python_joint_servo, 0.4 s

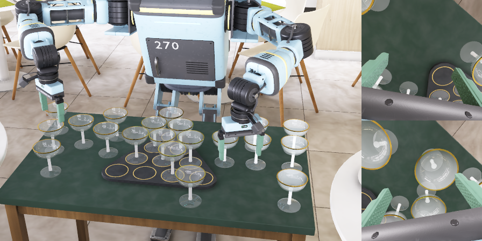R joints 126 67 -108 106 -90 80 -103, 474 -387 169, 0 -1 -100, -63 -78 1, 106. L joints 121 35 -107 72 98 -77 57, 613 270 152, 0 0 -100, 36 -93 0, 106. Torso joints 404. Base. Camera 1907 310 960, -87 -15 -48, -17 99 -1
right.servo_j([2.205, 1.175, -1.892, 1.855, -1.568, 1.396, -1.791])
right.gripper.move(0.106)
left.servo_j([2.106, 0.614, -1.865, 1.260, 1.702, -1.347, 0.987])
left.gripper.move(0.106)
torso.move(0.404)
base.move(0.000, 0.000, 0.000)

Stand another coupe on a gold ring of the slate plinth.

right.servo_j([2.164, 1.240, -1.922, 1.857, -1.609, 1.339, -1.871])
left.servo_j([2.067, 0.677, -1.853, 1.035, 1.729, -1.355, 0.857])
